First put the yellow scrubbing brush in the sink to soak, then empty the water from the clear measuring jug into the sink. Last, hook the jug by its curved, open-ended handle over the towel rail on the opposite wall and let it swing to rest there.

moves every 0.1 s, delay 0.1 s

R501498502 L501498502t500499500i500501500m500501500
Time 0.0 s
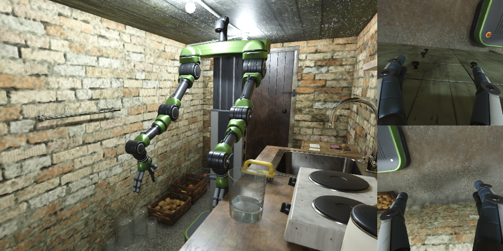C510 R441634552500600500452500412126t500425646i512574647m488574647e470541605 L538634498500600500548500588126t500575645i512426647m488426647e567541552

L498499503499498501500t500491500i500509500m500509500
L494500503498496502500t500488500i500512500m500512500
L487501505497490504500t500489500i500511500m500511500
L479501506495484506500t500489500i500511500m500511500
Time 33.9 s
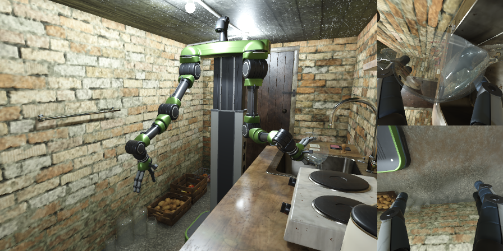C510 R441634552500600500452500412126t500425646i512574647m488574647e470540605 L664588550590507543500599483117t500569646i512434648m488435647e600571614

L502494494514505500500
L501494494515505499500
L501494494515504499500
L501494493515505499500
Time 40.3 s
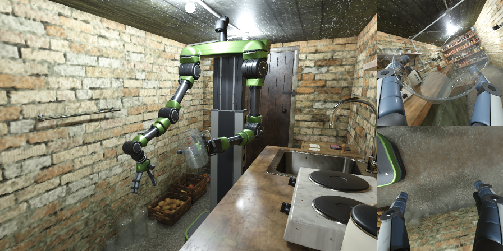C510 R439638551508597478440487421126t500425646i512574647m488574647e470550617 L499572519463464414415550515117t500568646i512433648m488435647e603571615

R490496507473516489500 L448512530511524500500
R490490512472516489500 L446513533512525499500
R491484518472516489500 L444515537513526498500
R492478525472515489500 L442514540515528497500
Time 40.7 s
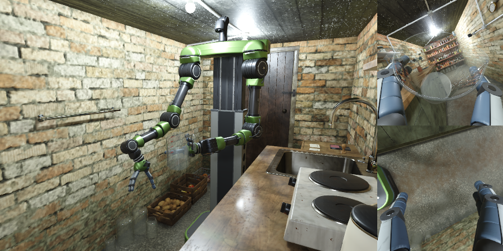C510 R436636552512586451426475438126t500425646i512574647m488574647e472559632 L482576528443474423422546542117t500568646i512433648m488435647e599571611

R495473531471515489500 L442515542516529495500
R498467537471514489500 L443514544517529493500
R503462541470514489500 L446513544517529492500
R507458543471514489500 L448510544517529491500
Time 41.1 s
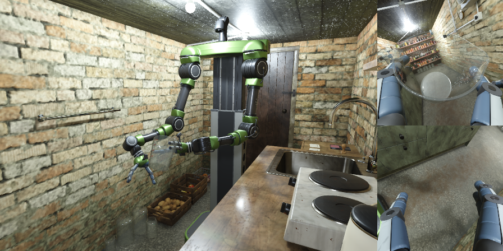C510 R435628561511566425414469460126t500425646i512574647m488574647e481567649 L463582542421489440441540570117t500568646i512433648m488435647e591570607

R510455544471514489500 L452507542517529489500
R512453543471514488500 L456503540517529488500
R513452541471514488500 L461499536517529487500
R512452539471515488500 L465494532517528486500
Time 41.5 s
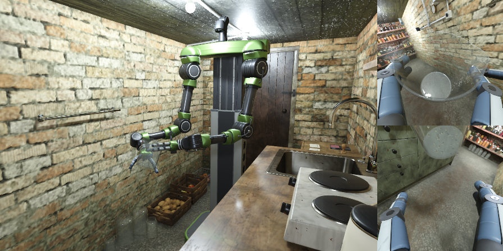C510 R437615572505542410407470480126t500425646i512574647m488574647e492570659 L449584554407505463467532589117t500568646i512433648m488435647e582569602

R511451537472516487500 L470486526516528484500
R509452536473516487500 L475479520515528483500
R507455534475516487500 L482473512513527483500
R505460531477514489500 L489469506511524484500
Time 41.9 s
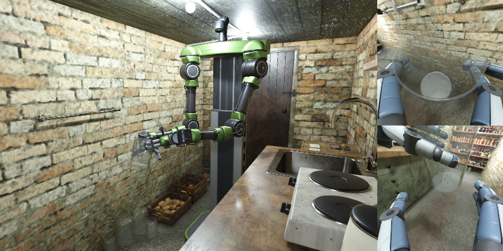C510 R440598585491511401402482507126t500425646i512574647m488574647e510571668 L438581565404527499504515599117t500568646i512433648m488435647e563561590

R504468526481512491500 L495471502508520487500
R503476519486509493500 L499476501505515490500
R502484513491506496500 L501484500503509493500
R501491507495503498500
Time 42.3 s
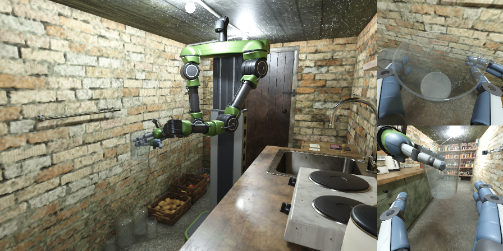C510 R440588592479494402402493521126t500425646i512574647m488574647e517570669 L436574566410539520524505597117t500568646i512433648m488435647e555554584

R501496503497501499500
L502498501500501500500
hold
hold
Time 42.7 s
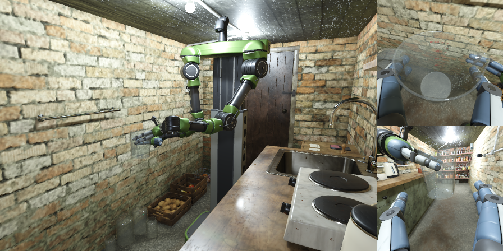C510 R440586594477490403403496524126t500425646i512574647m488574647e518570669 L436572566412541525528503596117t500568646i512433648m488435647e553552582

R502500501
hold
hold
L502498500
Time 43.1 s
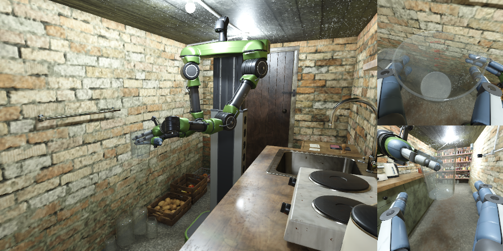C510 R440586594477490403403496524126t500425646i512574647m488574647e518570669 L436572566412541525529503596117t500568646i512433648m488435647e553552582

hold
hold
hold
R499498493500499500500
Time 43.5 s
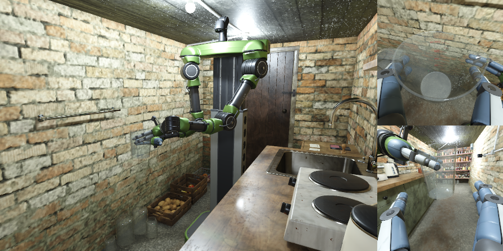C510 R440586594477490403403496524126t500425646i512574647m488574647e518570669 L436572566412541525529503596117t500568646i512433648m488435647e553552582

R497497485500498501500
R493496470500497501500 L502499500
R490495458501497501500
R489493450501497501500 Li500517503m500528503
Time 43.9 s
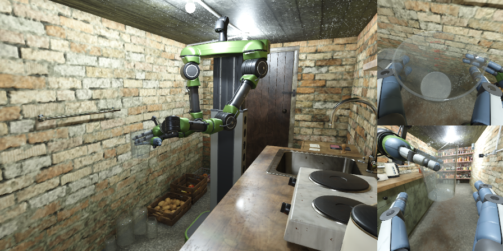C510 R439586589479490403403496522126t500425646i512574647m488574647e513570669 L436572566412541525529503596117t500568646i512433648m488435647e553552582

R491493449
R493493455
R496495462 L502498501
R497495473
